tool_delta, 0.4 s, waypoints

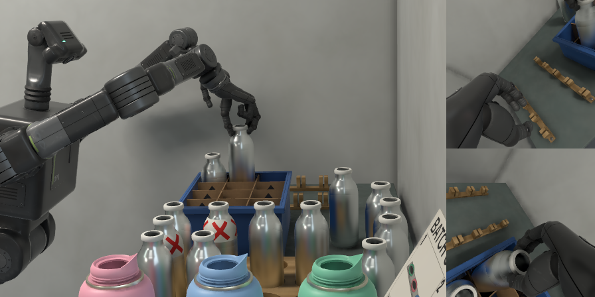R 27 360 1920, 3 100 1, 93 -3 38, 30, tips 15 22 124, 24 67 125, 6 68 125, -10 43 56, -22 42 51. L -38 331 2214, 0 100 0, -92 0 39, 26, tips 15 -27 124, 21 -68 126, 4 -67 125, -9 -33 67, -20 -33 62. Base. Camera 1384, -1 21 98, 100 5 0

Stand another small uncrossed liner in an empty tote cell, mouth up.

R500498566500500500486t501515497i499494498m499493497r500500500l500500500 L500499500500500500499t501499499i500500500m500501499r499500501l500500500 B500500500
